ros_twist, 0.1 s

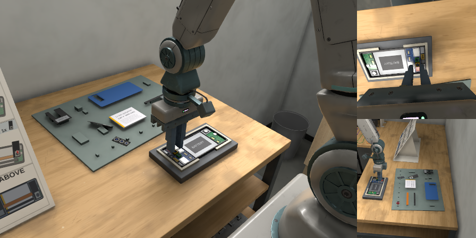R 413 3 44, 0 0 -100, 1 100 0, 15. Camera 33 378 479, 59 -58 -56, -67 -74 7

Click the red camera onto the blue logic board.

twist: {linear: {x: 0.113, y: -0.150, z: 0.046}, angular: {x: 0.20, y: 0.27, z: -0.49}}
gripper: {position: 0.015}
